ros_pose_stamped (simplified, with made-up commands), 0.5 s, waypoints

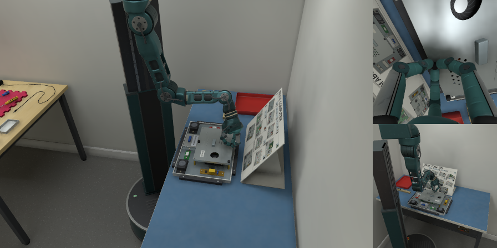R 286 318 70, 0 0 -100, -98 -19 0, 8, tips 0 -13 151, 10 6 150, -11 6 151. Base. Camera 1258 -176 1043, -76 21 -62, 30 95 -5
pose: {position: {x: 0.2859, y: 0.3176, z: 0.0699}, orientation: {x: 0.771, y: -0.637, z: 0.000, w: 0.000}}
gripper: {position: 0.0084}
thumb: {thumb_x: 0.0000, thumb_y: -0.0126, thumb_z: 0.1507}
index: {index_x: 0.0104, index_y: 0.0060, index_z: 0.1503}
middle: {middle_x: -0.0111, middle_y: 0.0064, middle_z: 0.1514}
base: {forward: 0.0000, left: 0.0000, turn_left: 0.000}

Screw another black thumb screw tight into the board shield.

pose: {position: {x: 0.2875, y: 0.3187, z: 0.0706}, orientation: {x: 0.289, y: -0.957, z: 0.000, w: -0.004}}
gripper: {position: 0.0000}
thumb: {thumb_x: 0.0000, thumb_y: -0.0131, thumb_z: 0.1509}
index: {index_x: 0.0105, index_y: 0.0061, index_z: 0.1495}
middle: {middle_x: -0.0118, middle_y: 0.0062, middle_z: 0.1512}
